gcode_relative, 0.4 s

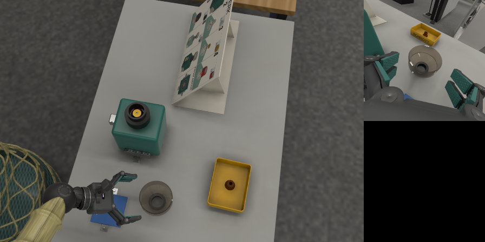R 738 -147 112, 81 10 -57, 11 -99 -1, 112. Camera 868 -387 1275, 1 39 -92, 100 -3 0

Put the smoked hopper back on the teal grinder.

G91 G1 X24.7 Y2.8 Z-16.8 A0.0 B0.0 C0.0 S112.0
